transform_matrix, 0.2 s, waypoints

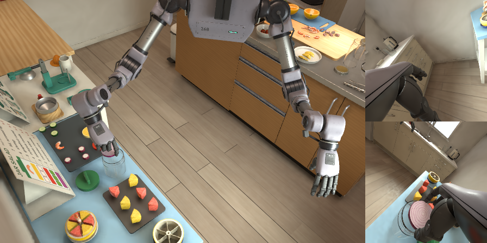R 564 -383 146, 0 0 -100, 64 77 0, 43, tips 14 8 125, 24 87 126, 5 45 63, -12 43 56, -28 40 51. L 593 425 175, 0 0 -100, -100 0 0, 96, tips 15 12 123, 26 -105 124, 5 -106 125, -16 -106 122, -40 -102 103. Base. Camera 1335 -2 1144, -70 -8 -71, -15 99 4
right matrix: -0.768 0.640 -0.001 0.564 0.640 0.768 0.003 -0.383 0.003 0.002 -1.000 0.146; gripper: 0.043; thumb: 0.014 0.008 0.125; index: 0.024 0.087 0.126; middle: 0.005 0.045 0.063; ring: -0.012 0.043 0.056; little: -0.028 0.040 0.051
left matrix: 0.000 -1.000 0.000 0.593 -1.000 0.000 0.002 0.425 -0.002 0.000 -1.000 0.175; gripper: 0.096; thumb: 0.015 0.012 0.123; index: 0.026 -0.105 0.124; middle: 0.005 -0.106 0.125; ring: -0.016 -0.106 0.122; little: -0.040 -0.102 0.103
base: 0.000 0.000 0.000

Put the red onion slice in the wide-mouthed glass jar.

right matrix: -0.764 0.646 0.001 0.569 0.646 0.764 -0.003 -0.378 -0.002 -0.001 -1.000 0.145; gripper: 0.028; thumb: 0.016 0.019 0.124; index: 0.023 0.076 0.126; middle: 0.005 0.044 0.063; ring: -0.012 0.042 0.056; little: -0.027 0.040 0.051
left matrix: 0.000 -1.000 0.000 0.592 -1.000 0.000 0.000 0.425 0.000 0.000 -1.000 0.175
